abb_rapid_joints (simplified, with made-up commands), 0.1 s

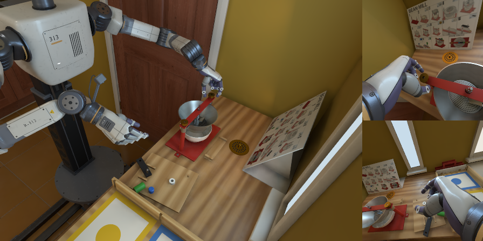R joints 56 50 -54 121 38 -60 104, 581 -97 1114, 26 72 -64, 94 -34 1, 25, tips 15 19 125, 15 74 125, 7 43 74, -10 40 66, -21 39 59. L joints 53 51 -46 100 36 -87 77, 631 330 1031, 13 -16 -98, -77 -64 0, 27, tips 15 -18 124, 16 -76 125, 7 -44 71, -10 -39 62, -22 -40 56. Torso joints 759. Base. Camera 960 -500 1686, -36 63 -69, 83 55 8
T_ROB_R: MoveAbsJ [55.6,49.5,-54.4,121.0,38.3,-59.7,104.2], v10, fine, tool0;
T_ROB_R: g_MoveTo 25.1;
T_ROB_R: Set_thumb [14.6,18.7,124.5];
T_ROB_R: Set_index [15.2,74.3,125.3];
T_ROB_R: Set_middle [6.7,43.4,73.7];
T_ROB_R: Set_ring [-9.8,39.8,65.5];
T_ROB_R: Set_little [-21.3,39.3,59.4];
T_ROB_L: MoveAbsJ [52.9,50.6,-45.8,100.2,35.8,-86.6,77.0], v10, fine, tool0;
T_ROB_L: g_MoveTo 27.2;
T_ROB_L: Set_thumb [15.2,-17.8,124.3];
T_ROB_L: Set_index [15.5,-76.3,125.3];
T_ROB_L: Set_middle [6.7,-43.6,71.3];
T_ROB_L: Set_ring [-10.1,-39.5,62.3];
T_ROB_L: Set_little [-21.9,-40.3,56.3];
Set_torso [758.6];
Set_base [0.0,0.0,0.0];

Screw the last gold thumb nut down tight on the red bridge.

T_ROB_R: Set_thumb [14.5,18.8,124.6];
T_ROB_R: Set_index [15.1,74.3,125.3];
T_ROB_R: Set_middle [6.7,43.5,73.8];
T_ROB_R: Set_little [-21.1,39.4,59.4];
T_ROB_L: MoveAbsJ [57.9,46.6,-50.0,96.4,33.3,-94.6,72.6], v200, fine, tool0;
T_ROB_L: g_MoveTo 27.8;
T_ROB_L: Set_thumb [15.5,-17.0,124.3];
T_ROB_L: Set_index [15.5,-76.4,124.9];
T_ROB_L: Set_middle [6.1,-43.6,73.7];
T_ROB_L: Set_ring [-10.1,-39.6,64.3];
T_ROB_L: Set_little [-21.8,-40.3,58.0];
Set_base [0.0,0.1,0.0];
